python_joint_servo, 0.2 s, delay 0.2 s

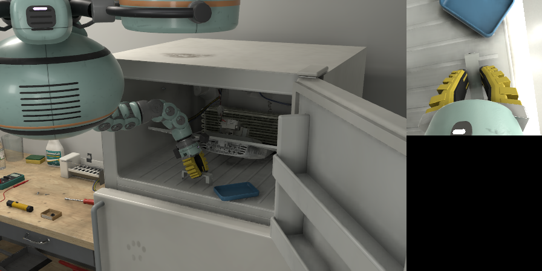R joints 104 10 -23 14 118 27 57, 283 -444 42, -33 -32 -89, -69 72 0, 21. Torso joints 1099. Camera -1150 -20 648, 91 -28 -30, -29 -96 -1
arm.servo_j([1.815, 0.179, -0.410, 0.248, 2.065, 0.470, 0.987])
arm.gripper.move(0.021)
torso.move(1.099)

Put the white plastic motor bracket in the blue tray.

arm.servo_j([1.790, 0.180, -0.394, 0.252, 2.090, 0.472, 0.984])
arm.gripper.move(0.015)
